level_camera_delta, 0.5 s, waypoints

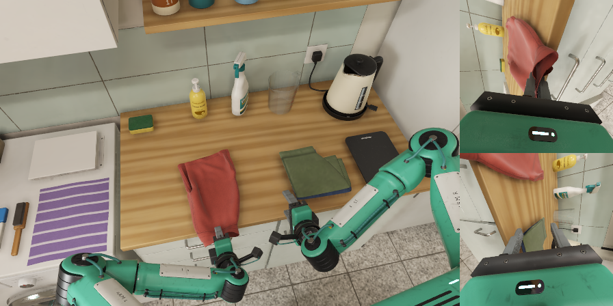R 156 858 399, -22 50 84, -12 -87 48, 60. L -54 980 358, -23 47 86, 13 89 -45, 7. Base. Camera 1871, -1 83 56, 100 2 0

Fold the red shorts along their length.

R500499501500499500500 L500495498492500498499 B500499500
